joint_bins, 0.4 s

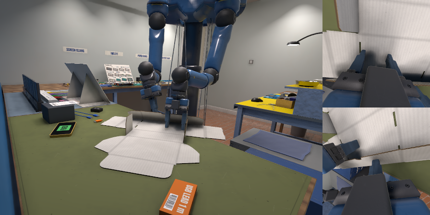R joints -12 3 104 17 -90 17, 487 -63 51, 21 34 -92, 0 -94 -35, 0. L joints -20 17 82 -4 -89 20, 553 54 17, 19 0 -98, 0 -100 0, 62. Torso joints 695. Base. Camera 1262 208 272, -93 -29 -23, -31 95 4

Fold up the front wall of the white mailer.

123 121 139 120 131 133 1 128 128 129 128 128 128 168 128 128 128 128
